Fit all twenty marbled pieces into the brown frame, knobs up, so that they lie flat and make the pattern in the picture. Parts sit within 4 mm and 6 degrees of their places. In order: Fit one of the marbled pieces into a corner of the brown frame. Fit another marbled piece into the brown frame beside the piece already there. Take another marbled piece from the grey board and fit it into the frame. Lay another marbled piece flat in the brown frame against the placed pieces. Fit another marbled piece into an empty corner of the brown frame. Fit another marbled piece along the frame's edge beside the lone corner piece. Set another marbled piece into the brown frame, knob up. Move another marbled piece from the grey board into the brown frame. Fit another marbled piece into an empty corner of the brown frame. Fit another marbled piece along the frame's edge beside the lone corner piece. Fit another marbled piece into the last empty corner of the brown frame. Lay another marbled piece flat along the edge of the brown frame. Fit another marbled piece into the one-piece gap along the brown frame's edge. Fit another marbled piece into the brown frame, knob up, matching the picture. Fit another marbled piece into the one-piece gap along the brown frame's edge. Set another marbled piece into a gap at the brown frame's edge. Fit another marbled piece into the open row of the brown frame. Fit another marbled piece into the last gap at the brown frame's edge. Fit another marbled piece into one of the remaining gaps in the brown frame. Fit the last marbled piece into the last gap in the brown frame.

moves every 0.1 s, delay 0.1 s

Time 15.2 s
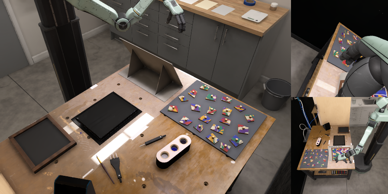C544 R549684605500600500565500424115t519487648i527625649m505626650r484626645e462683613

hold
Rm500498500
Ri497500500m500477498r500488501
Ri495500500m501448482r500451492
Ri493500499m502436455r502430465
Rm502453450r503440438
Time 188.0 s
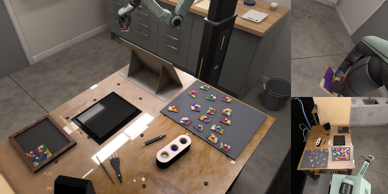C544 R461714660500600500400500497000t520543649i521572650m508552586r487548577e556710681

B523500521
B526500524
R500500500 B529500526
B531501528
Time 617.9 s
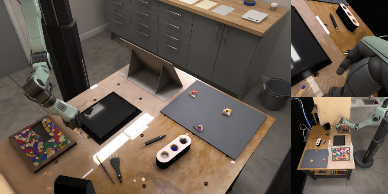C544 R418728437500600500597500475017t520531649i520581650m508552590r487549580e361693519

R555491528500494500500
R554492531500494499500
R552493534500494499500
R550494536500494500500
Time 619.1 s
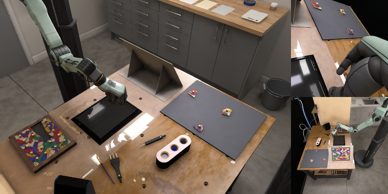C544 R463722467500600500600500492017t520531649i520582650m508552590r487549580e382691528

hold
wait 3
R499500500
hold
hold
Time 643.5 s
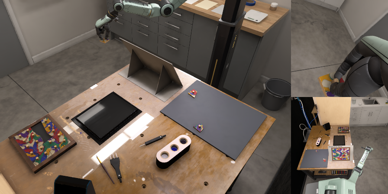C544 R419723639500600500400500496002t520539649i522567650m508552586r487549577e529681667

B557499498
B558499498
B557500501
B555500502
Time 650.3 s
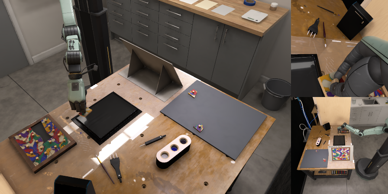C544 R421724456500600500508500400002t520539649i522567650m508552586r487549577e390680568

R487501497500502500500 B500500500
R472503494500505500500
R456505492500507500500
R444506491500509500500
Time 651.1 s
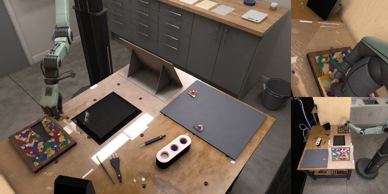C544 R382729451501600500486500401002t520539649i522567650m508552586r487549577e374683566

R441514501500510501500
R443516502499510500500
R451521503499508500500
R462525503500506501500
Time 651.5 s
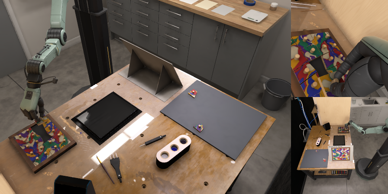C544 R357737452501600500472500404002t520539649i522567650m508552586r487549577e364685568

R479526502500504501500
R494522501
R501513501
hold
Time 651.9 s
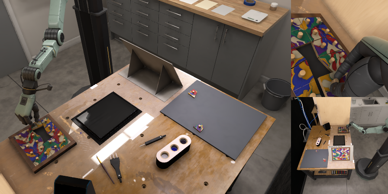C544 R352746452500600500469500405002t520539649i522567650m508552586r487549577e362685568

hold
hold
R500500500
hold
hold
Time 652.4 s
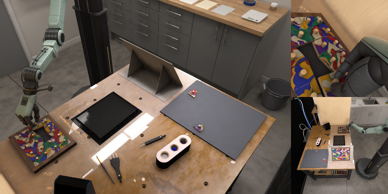C544 R352746452500600500469500405002t520539649i522567650m508552586r487549577e363685568

R499500500
hold
hold
R500499500
hold
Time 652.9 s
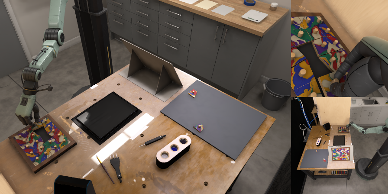C544 R352746452500600500469500405002t520539649i522567650m508552586r487549577e362685568

hold
R501500501499500500500
R501502501498500500500
R500507500
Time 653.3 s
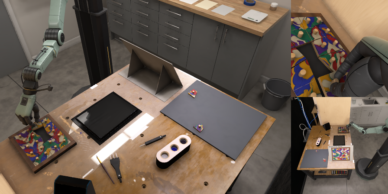C544 R352746452500600499469499405002t520539649i522567650m508552586r487549577e363686569

R500508500
R499506501
R499503501
R499501501
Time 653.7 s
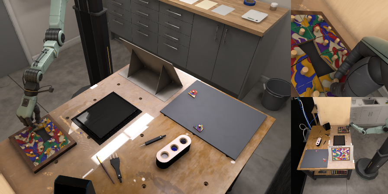C544 R352749453500600498469498405002t520539649i522567650m508552586r487549577e363686570

R500501501
hold
hold
hold
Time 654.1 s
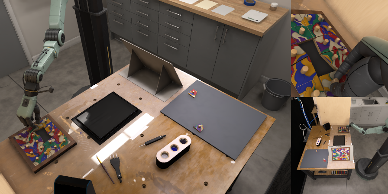C544 R352749453500600498469498405001t520539649i522567650m508552586r487549577e363687570

R499501500i500499500
Rt500501500
Rt500499500i500501500
hold
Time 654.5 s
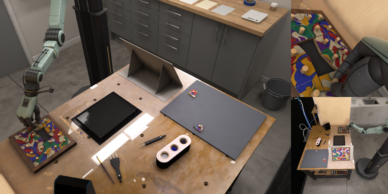C544 R352750453500600498469498405003t519538649i522569650m508552586r487549577e362686570

Rt500499500i500501500
Rt500498500i500502500
Rt500496500i499503500
R500498500t500493500i499509500m500500501r500500501
R500490500t500492500i498511500m500500502r500500502
R502481500t500495500m500500502
R509474500500498500500t500498500i499505500m500500502r500500502
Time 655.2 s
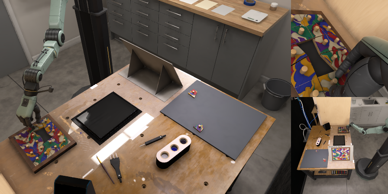C544 R352746453500600498469498405015t519531649i520578650m508552588r487549578e363687570

R520471500500495500500t500501500
R537475499501492500500t500501500
R552482499501489500500i500501500
R559486501501487500500
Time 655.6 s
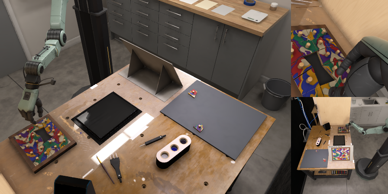C544 R364735452500600498478498403017t519531649i520581650m508552589r487549579e368687570

R560489504501487500500
R560490506500487500500
R560491508500487500500
R560492510501487499500
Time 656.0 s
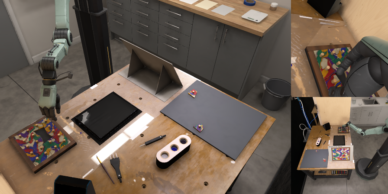C544 R391730454499600498498498400017t519531649i520581650m508552589r487549579e378686570

R560493511501486499500
R559494514500486499500
R559494516500487499500
R557494519500487500500
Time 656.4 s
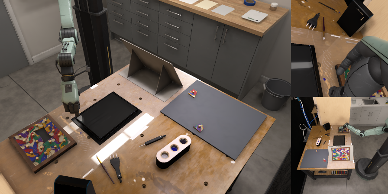C544 R418727460500600499519499402017t519531649i520581650m508552589r487549579e388686572

R557494520500487500500
R557495522501486500500
R556495524501486499500
R554496527501487499500
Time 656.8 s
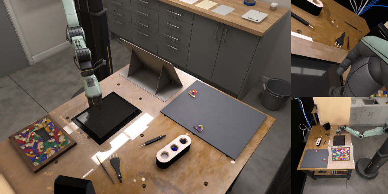C544 R444725469499600499539500408017t519531649i520581650m508552589r487549579e398685574

R553496529500487500500
R553495530500487500500
R550496531501487500500
R539498526501489499500
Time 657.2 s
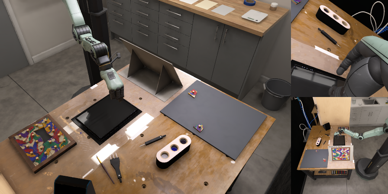C544 R468723483499600499557500418017t519531649i520581650m508552589r487549579e407685579

R527499519500493499500
R513499510500496499500
R503499503
hold
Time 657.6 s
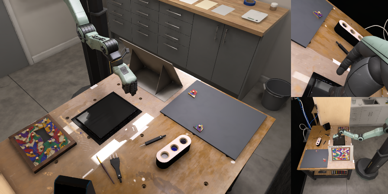C544 R478722490500600499565500424017t519531649i520581650m508552589r487549579e410685580

hold
hold
R500500500
B498500498
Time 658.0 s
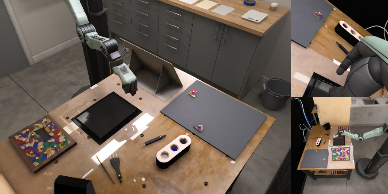C544 R478722490500600500565500424017t519531649i520581650m508552589r487549579e410685580

B494500494
B490500490
B486500487
B482500483
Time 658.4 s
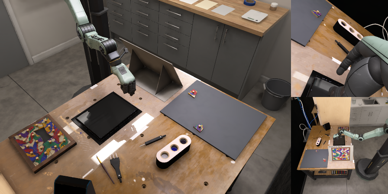C544 R475723490500600500562500422017t519531649i520581650m508552589r487549579e410685583

B478500479
R499500500 B474501476
B470501472
B467501469
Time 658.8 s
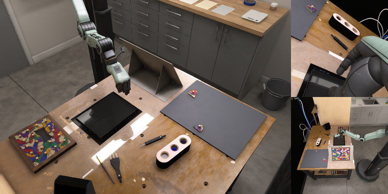C544 R467723492500600500556500417017t519531649i520581650m508552589r487549579e410685590

B464501466
B460501462
B457502458
B454502454
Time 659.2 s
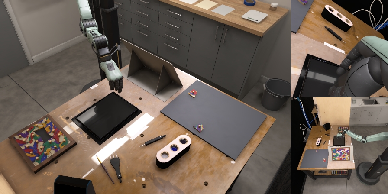C544 R457723497500600500546500411017t519531649i520581650m508552589r487549579e411685601

R499499500 B451502453
B448502451
B446503447
B444503444
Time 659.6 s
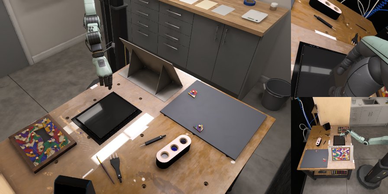C544 R443722505500600500531500405017t519531649i520581650m508552589r487549579e414685615

B442503444
B440503443
B438503440
B437504439
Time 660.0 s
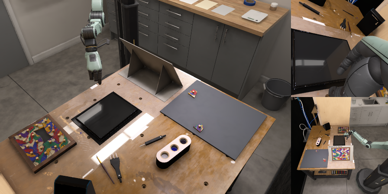C544 R430722518500600500514500401017t519531649i520581650m508552589r487549579e421685631

B436504438
B436504439
B435504438
B434504437
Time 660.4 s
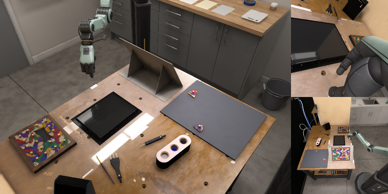C544 R418722534500600500494500400017t519531649i520581650m508552589r487549579e432685646

B435504437
B435504437
B435504437
B436504439
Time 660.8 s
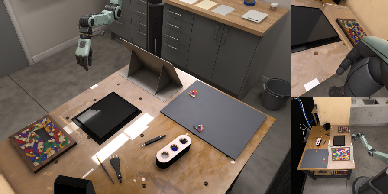C544 R409722552500600500474500403017t519531649i520581650m508552589r487549579e446685659

B437504440
B439504441
B440504442
B442504444
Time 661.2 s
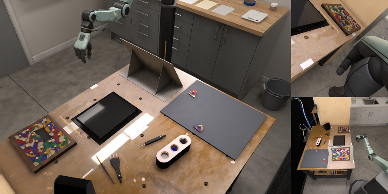C544 R404722570500600500456499410017t519531649i520581650m508552589r487549579e460685669

B444504447
B446503450
B448503453
B450503454
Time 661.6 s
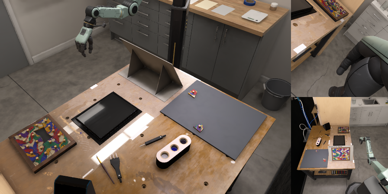C544 R403722587500600500442500419017t519531649i520581650m508552589r487549579e475685675

B454503457
B457502461
B460502465
R500501499 B463502468
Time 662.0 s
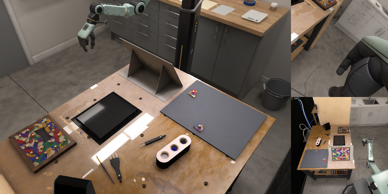C544 R404722601500600500431500428017t519531649i520581650m508552589r487549579e487685678

B467502472
B470501476
B474501480
R500500500 B478501483
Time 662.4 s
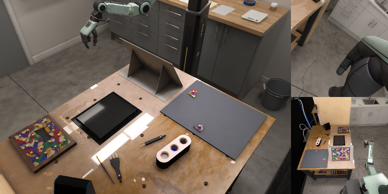C544 R406722609500600500424499435017t519531649i520581650m508552589r487549579e496685679

R500500499 B482501486
B486500490
B490500493
B494500495
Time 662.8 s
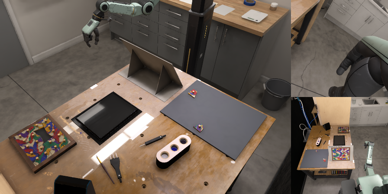C544 R408722612500600500422500437017t519531649i520581650m508552589r487549579e501685678

B497500497
R500500501 B491500502
B478500509
B468500518
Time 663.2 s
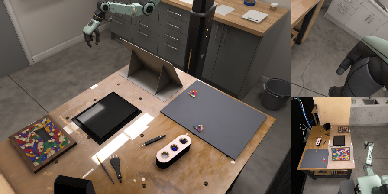C544 R411723610500600499422500437017t519531649i520581650m508552589r487549579e505685675

B467499523
B474499521
B487500512
hold
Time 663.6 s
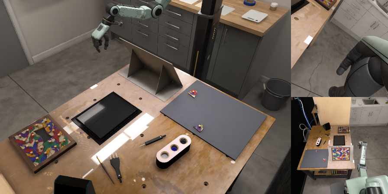C544 R428722593499600500425499433017t519531649i520581650m508552589r487549579e516685665

hold
hold
hold
hold
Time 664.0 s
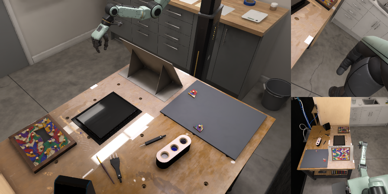C544 R427722594500600500425500433017t519531649i520581650m508552589r487549579e516685665

hold
hold
hold
hold
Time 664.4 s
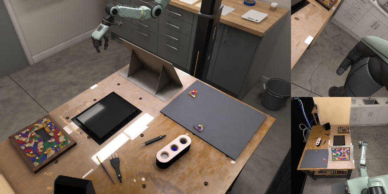C544 R426723595500600500425500434017t519531649i520581650m508552589r487549579e516685665

R506489492500498500500
R511477483500495500500
R518465474500492500500
R526458469500490500500
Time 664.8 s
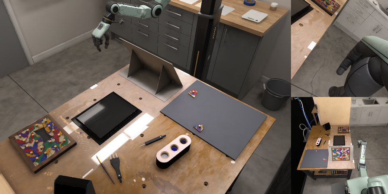C544 R431713588500600500430499428017t519531649i520581650m508552589r487549579e515682661

R532456466500490500500
R536458466500489500500
R540461467501489499500
R543464468501489499500
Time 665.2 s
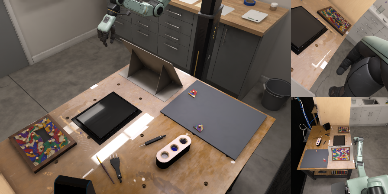C544 R447695573499600500443499418017t519531649i520581650m508552589r487549579e518676652

R546469469500488499500
R549472471500488499500
R554477473500488499500
R557481475500488499500
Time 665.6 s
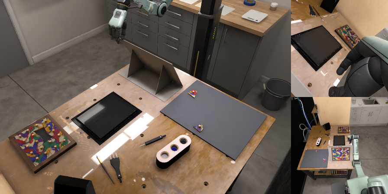C544 R469682560499600500459500409017t519531649i520581650m508552589r487549579e524673643

R558487477500488499500
R559492479500487500500
R561499481500487499500
R562505483500487499500
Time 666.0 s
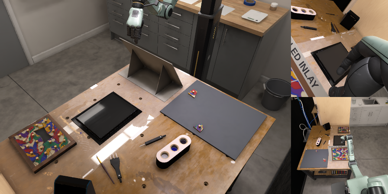C544 R496678550499600500477499403017t519531649i520581650m508552589r487549579e534675637

R561511485500487499500
R561515486500488499500
R559522487501488499500
R556527487501487499500
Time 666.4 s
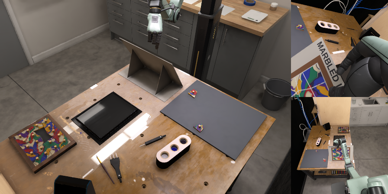C544 R523685543499600500496500400017t519531649i520581650m508552589r487549579e547681635

R553532486500487500500
R551536486499488500500
R548539485500489499500
R545541484500489499500
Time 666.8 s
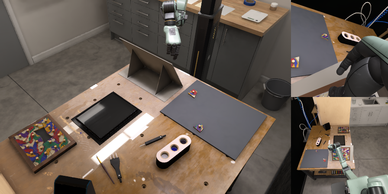C544 R546701537499600501516501401017t519531649i520581650m508552589r487549579e558688636

R542545482499489499500
R539547480499489500500
R536548479499490500500
R533548478499491499500
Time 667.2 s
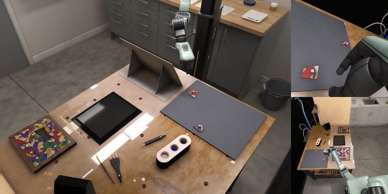C544 R564722528499600501532501405017t519531649i520581650m508552589r487549579e566689635

R528545480499492499500
R522540482499493500500
R514533488498496500500
R507525493498498500500
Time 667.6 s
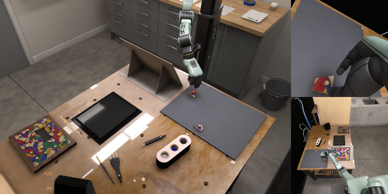C544 R575740520500600501542501409017t519531649i520581650m508552589r487549579e570684630

R502514497
R499503499
hold
hold
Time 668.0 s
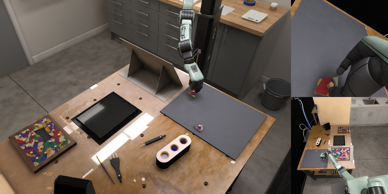C544 R575744520500600500543501410017t519531649i520581650m508552589r487549579e570683630

hold
hold
R500506500t500503500i500497500
R499512500t500505500i500495500
R499512500i500495500
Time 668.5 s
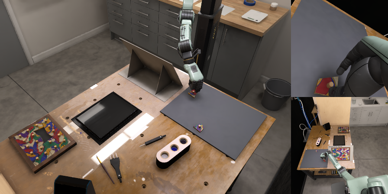C544 R575746520500600500543500410015t519532649i520580650m508552589r487549579e570683630

R500510500t500504500i501495500
R500508500t500504500i501495500
R500504500i501495500
R500502500t500504500i500495500
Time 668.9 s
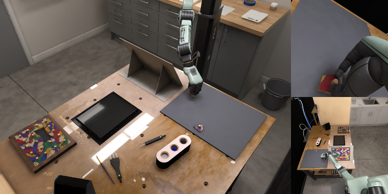C544 R575750519500600500543500409006t520538649i521574650m508552589r487549579e570683629

Rt500504500i500495500
Rt500504500i500495500
Rt500504500i501494500
Rt500501499i500498499
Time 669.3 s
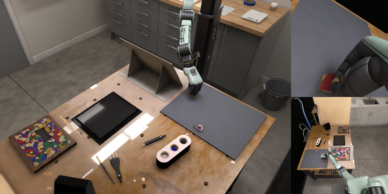C544 R575750519500600500542500409001t520541649i521569651m508552589r487549579e570683629

R500499501m500500498r500500498
R500495501
R500489500m500500498r500500498
R500481500
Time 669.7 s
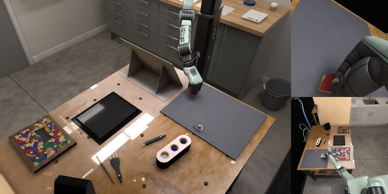C544 R575749520500600500542500409001t519540648i522569650m508552588r487549578e570683630

R500477500
R500485500
R500495500
hold
